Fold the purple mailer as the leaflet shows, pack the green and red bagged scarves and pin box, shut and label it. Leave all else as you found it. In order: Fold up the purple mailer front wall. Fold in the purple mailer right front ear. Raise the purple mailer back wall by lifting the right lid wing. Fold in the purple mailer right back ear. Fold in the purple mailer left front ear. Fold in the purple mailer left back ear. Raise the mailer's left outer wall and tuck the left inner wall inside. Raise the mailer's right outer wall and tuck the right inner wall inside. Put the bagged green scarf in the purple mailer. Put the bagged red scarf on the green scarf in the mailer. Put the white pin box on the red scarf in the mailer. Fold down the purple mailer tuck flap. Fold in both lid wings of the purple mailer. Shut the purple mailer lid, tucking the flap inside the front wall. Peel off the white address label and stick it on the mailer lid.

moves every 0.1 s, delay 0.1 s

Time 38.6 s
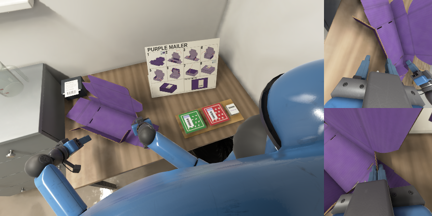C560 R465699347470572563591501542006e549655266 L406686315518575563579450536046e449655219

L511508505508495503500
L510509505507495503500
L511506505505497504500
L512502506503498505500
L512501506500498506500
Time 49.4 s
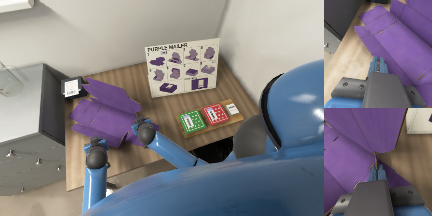C560 R465699347470572563590500543006e549655266 L414696320463571559590512542008e446653206

L500505501
L500507501
L500507501
L500507501
L500507501
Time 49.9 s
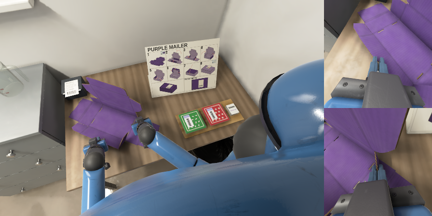C560 R465699347471572563591500542006e549655266 L414698320466572561590506543007e447653205

L501508502
L501507502
L501505502
L501502502
L502495502
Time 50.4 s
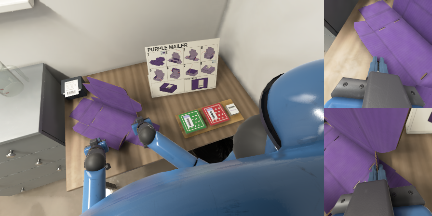C560 R466699348471572563591500542006e549655266 L414701319466572561590507543007e447653205

L502490502
L502493502
hold
hold
hold
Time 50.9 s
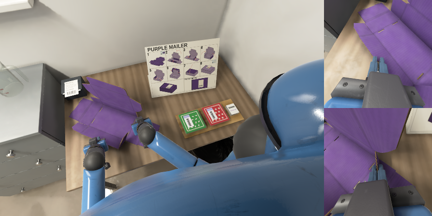C560 R466699347471572563591500542006e549655266 L414698320466572561590506543008e447653205

L501479500499506503540
L500460501498513507540
L497466502497520511540
L494482502496526515540
L492491503496529517538
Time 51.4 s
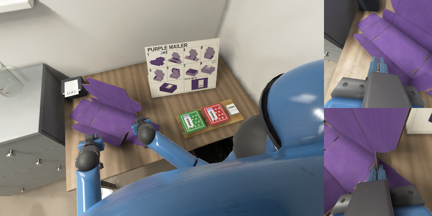C560 R465699347470572563591500542006e549655266 L414687320471570565595517525012e448653205

L492495503496530518500
L492496503495531518500
L492498502495530517500
L492498502496530517500
L492498502496530518500
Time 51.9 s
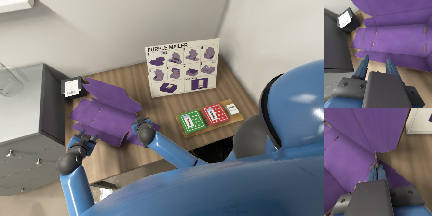C560 R465699347470572563591500542006e549655266 L410683321487569571583546470050e452653209

L492498503495530518500
L493499503495530517500
L492499503495530517500
L492498502496530518500
L492498502496530517500
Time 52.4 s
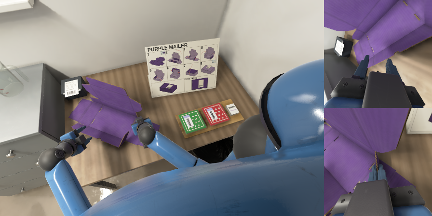C560 R465699347470572563591500542006e549655266 L405683323504574567535562430050e448655219

L492498502495530517500
L492498503495530518500
L493499503496528516500
L496499502497517509500
L498499500499506503500
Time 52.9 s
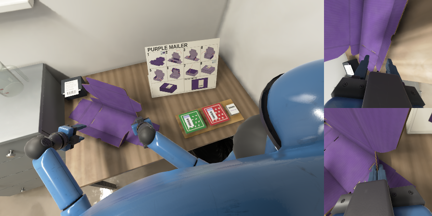C560 R465699347470572563591500542006e549655266 L401682324514582555472557423050e440655230

L500500500500501501500
L500500500
L500501500501499500482
L498509500506500497500
L497516500512500495500
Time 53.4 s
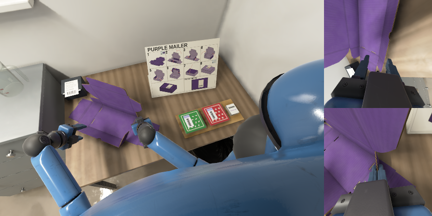C560 R465699347470572563591500542006e549655266 L401682324515583554466556424050e439655231

L497520501513500495500
L497519504511500496500
L501518510
L504516515500500501500
L505515517497500502500
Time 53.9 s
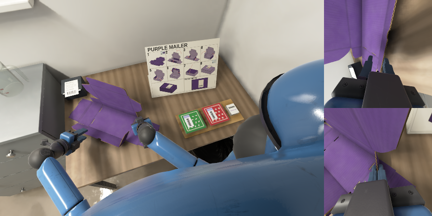C560 R465699347470572563591500542006e549655266 L400692326521570568471571436032e442655228

L505513516497499501500
L505511511498499500500
hold
hold
hold
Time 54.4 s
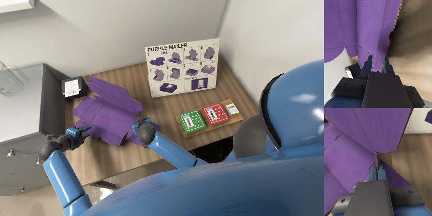C560 R466699348473572564592499540006e549655267 L400696332518573565469567433033e439655231

R494501499499497501540 L506505506500501498467
hold
hold
hold
hold
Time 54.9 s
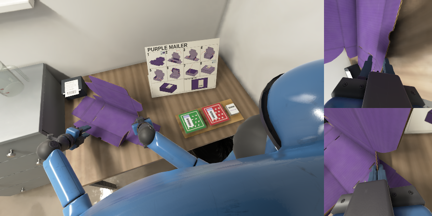C560 R466699348472572564592499540011e549655267 L400696332519574564469567432030e439655232

L500502506502499500500
L499502504
hold
hold
hold
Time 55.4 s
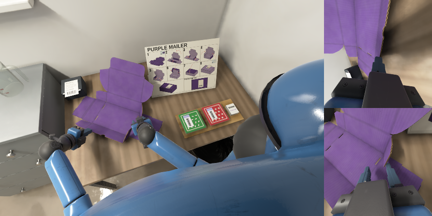C560 R465699347470572563591500542046e549655266 L402696332520573565470568433000e439655231

hold
hold
R499501502
hold
hold
R499501501
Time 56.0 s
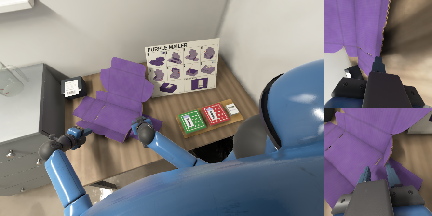C560 R465699348470572563591500542046e548655266 L402696332520573565470568433000e439655231

hold
L498501502500499501536
L497496498500499500500
L497491493501499499500
L501492490505499495500
L505495491509499491500
L505497495507499493500
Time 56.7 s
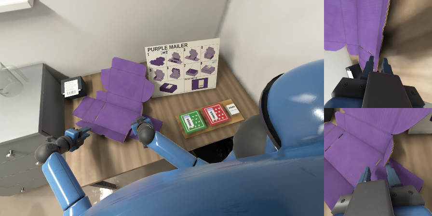C560 R465699347470572563591500542046e549655265 L402694329522570568473571435033e441655228

L502499498
hold
hold
L502505506499500500500
L505509511498501500500
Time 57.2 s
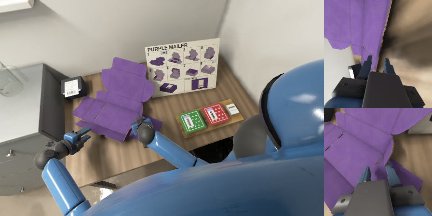C560 R465699347470572563591500542046e549655266 L403693328525565572478576439036e442655227

L506510513497501501500
L505510513497500501500
L506511513497500501500
L505510512498501501500
L503506507499501500500
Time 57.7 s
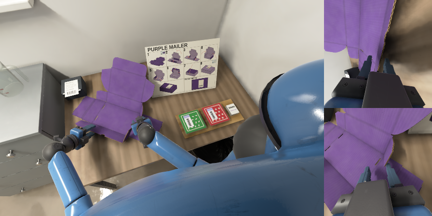C560 R465699347470572563591500542046e549655266 L406699335525568569476573436036e439655231

L501501502
hold
hold
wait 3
L501500499
hold
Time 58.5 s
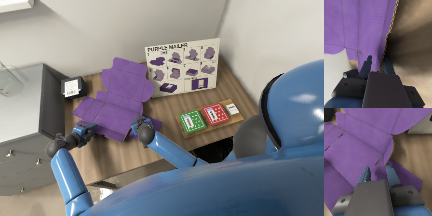C560 R465699347470572563591500542046e549655266 L407701337525569568476572435036e438655232

L500499500
hold
hold
R502499504494501502500 L500500500500500500464
R504498508487502504500
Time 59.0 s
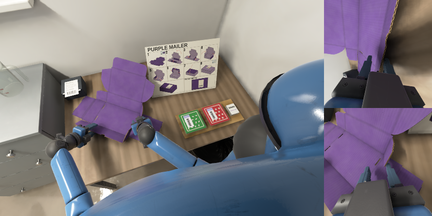C560 R465699347470573562591501542046e549655266 L407700337525569568476572435036e439655232

R505498510484502505500
R505498510484502505500
R505497510484502505500
R505497510485502505500
R505498510485502504500
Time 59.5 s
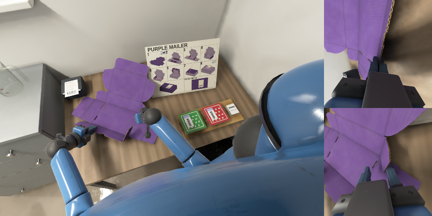C560 R468698353465585540591522535046e542655270 L407700337525569568476572435007e439655232

R505498510484502504500
R505498509484502505500
R505497509486502505500
R503498505491502502500
R501499501497501500500
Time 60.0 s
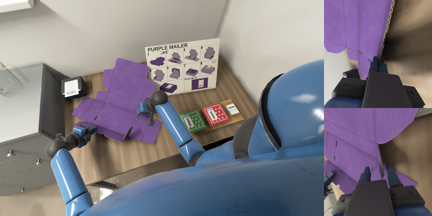C560 R470697358458589517590538523046e536655279 L407700337525569568476572435006e439655232

R500500500500500500500
R500500500
R500500500499500501500
R501500501494499503500
R502501502489498505500
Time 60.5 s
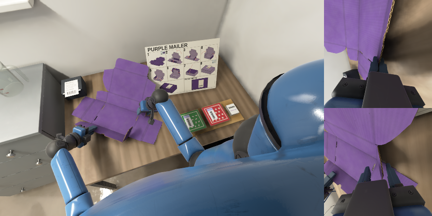C560 R471697358457589514589540522046e536654281 L407700337525569568476572435006e439655232

R502501502487498506500
R502500501487498506500
R502499501492499504500
hold
hold
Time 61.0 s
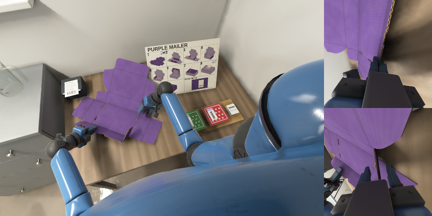C560 R472697359449586496584551516046e534653288 L407700336526569568476572435006e439655232

R500500499500500500500
R500500500500500500460
R500500500500500500460
R500500500500500500460
hold
hold
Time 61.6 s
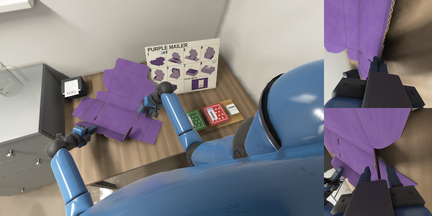C560 R472697359449586496584551516041e534653288 L407700337526569568476572435006e439655232

R500499500500500500466
hold
hold
hold
hold
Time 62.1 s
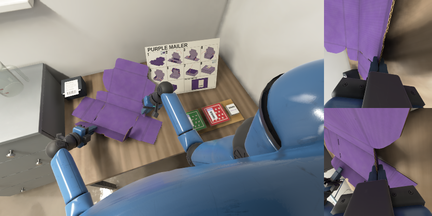C560 R471697359449586496584551516006e534653288 L407700337525569568476572435006e439655232

R500500500501499499500 L501500498499499501500
R500500499504497496500 L507500491494495502500
R500499498508494493500 L513499484489490503500
R499499496510493492500 L516499479487488503500
R499500495510493493500 L516499479487488503500
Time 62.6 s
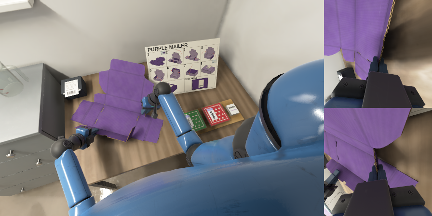C560 R472697359456590501587543525006e533653288 L410700332516577561481563425006e442655228

R499500495511493494500 L516499480487489502500
R498501495511494494500 L515499481486489502500
R497501495510494495500 L515500481486488501500
R498501495510494496500 L516500481486488500500
R497501494510496496500 L517500481486488499500
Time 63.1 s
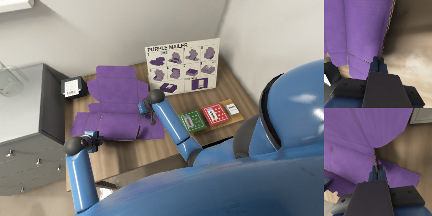C560 R471697356465592516587526541006e534654282 L419700321501591542499542409006e445655222

R496501493510497495500 L518500480486487499500
R495501492509498495500 L518500480487487498500
R494501492509499496500 L518501480487487497500
R493502491510499497500 L519501481487486496500
R493502490510500498500 L519501481488486496500
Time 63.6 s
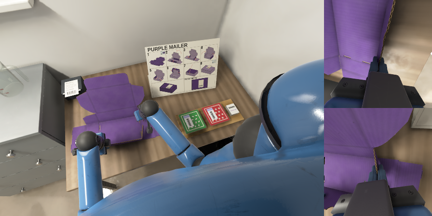C560 R468698353473590533588509547006e537655276 L428699310495598518523518404006e444655222

R494503490511501500500 L517501483489488496500
R495504490513502501500 L515502486490490495500
R496505491514503503500 L511502491493493496500
R497505493514504505500 L506502495496496498500
R499505495512503505500
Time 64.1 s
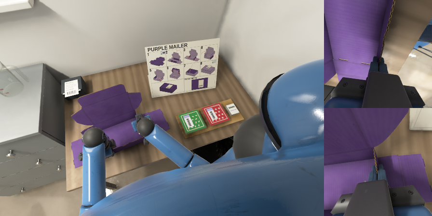C560 R466700348473579555590500543006e544655269 L435699303499600501541501409006e444655224

R500505497508500503500
R500505498504500502500
hold
hold
L501502500500500499539
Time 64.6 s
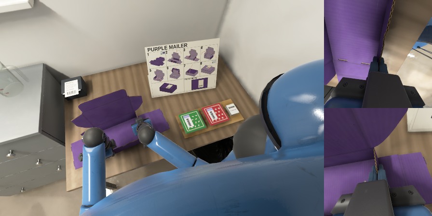C560 R465701347471573562591500542006e548655266 L435699302499600500542501409006e444655224

hold
hold
hold
hold
L500500501
hold
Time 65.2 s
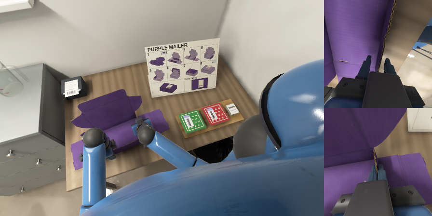C560 R465701347471573562590500543006e548655266 L435699302500600500542500409046e444655224

hold
L496499499
L478498494502497498500
L458497488504495497500
L449497485505494496500
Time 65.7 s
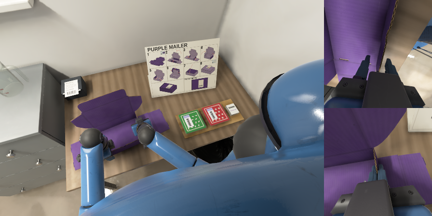C560 R465701347471573562590500543006e548655266 L431699301501600502544501410045e444655223

L451497487505494496500
L469499492
L489500497
L499500500500500501500
hold
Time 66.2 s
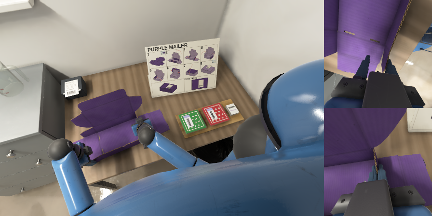C560 R465701347471572563590500543006e549655266 L413698296506599508550504414045e446655222

L499500502501498500500
L490500508503488496500
L481500514504476492500
L483501518504470491500
L491502519504468490500
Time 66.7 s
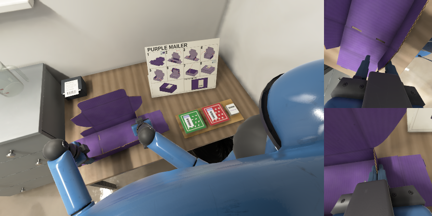C560 R465701347471572563590500543006e548655266 L408698299510599514566504425046e444655225

L499502518503468489500
L507502516502469489500
L518502514500469489500
L526502511499468488500
L527502505498468488500
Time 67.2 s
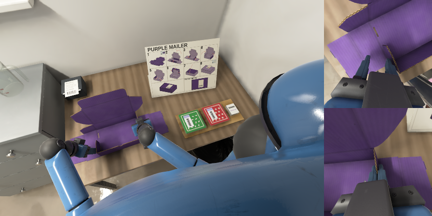C560 R465701347470571563591500542006e549655266 L410699308517595526596489476045e443655227

L526503497497469487500
L527503490496469487500
L521503487497471488500
L490502493501481491500
L457500500505492495500
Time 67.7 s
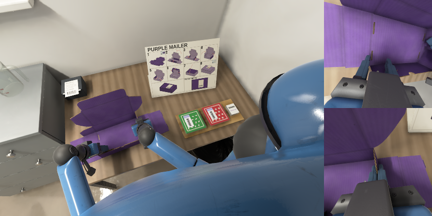C560 R465701347470572563590499543006e549655266 L424700306522592533589467533045e448655217

L441496502507497498500
L438493503509497500500
L442494516512495501500
L448497533515493502500
L453500545515493503500
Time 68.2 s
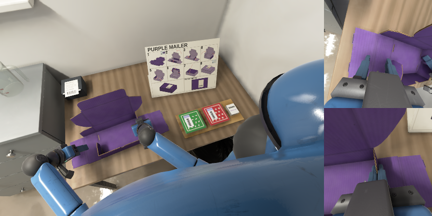C560 R465701347470572563590500543006e549655266 L396698308522584549582457537045e442655227

L463501550513493503500
L489502548508496502500
L514502542
L517501525
L508500509
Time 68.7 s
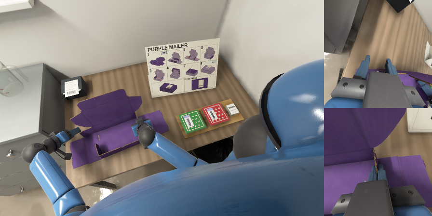C560 R465701347470572563590500543006e549655266 L384699332514574565580453536045e432654237

hold
L500500501
hold
hold
L500500502
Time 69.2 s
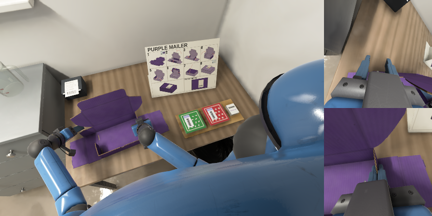C560 R465701347470572563590500543006e549655266 L386699335514574566581453536045e432654238

hold
hold
hold
L501501489500501500500
L504501477500502501500
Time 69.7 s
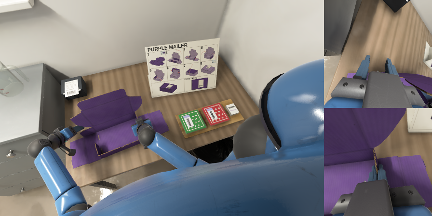C560 R465701347470572563590500543006e549655266 L386699334514574566581453536045e432654238

L511501472499502502500
L518501473499501503500
L525501479499500503500
L531501486498500503500
L534502496498500503500
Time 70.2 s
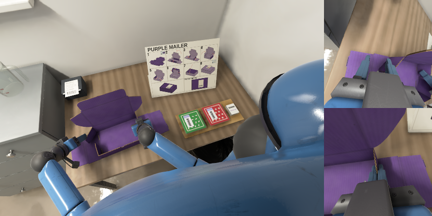C560 R465701347470572563590499543006e549655266 L395699321512576564583457535045e442655227

L534502504499500503500
L530501512499500503500
L525500519499501503500
L518500527499501503500
L510501527499500502500
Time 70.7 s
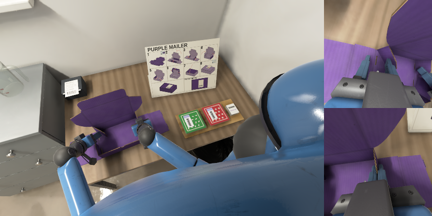C560 R465701347470572563590500543006e549655266 L411700326507578562586464536045e447655220

L496500501500500499500
L483500473501500496500
L469499467501501494500
L459499475500502493500
L455500479496503493500
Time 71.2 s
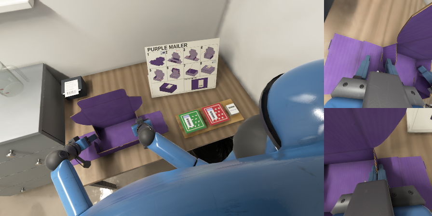C560 R465701347470571564590500543006e549655266 L403699321512577563584459535045e447655221

L455502478492505492500
R502505501497501504500 L456502477490506492500
R503505501496501508500 L456502476490506492500
R504505501495501510500 L456502476490506492500
R503505502495501510500 L459501478490506493500
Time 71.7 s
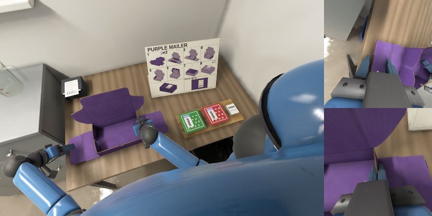C560 R465701347464570561590508543006e550655265 L379700308529582549581451533045e431654234

R503505501494501510500 L474500486493504496500
R503505501495501509500
R503505501496501506500
R502505501
hold
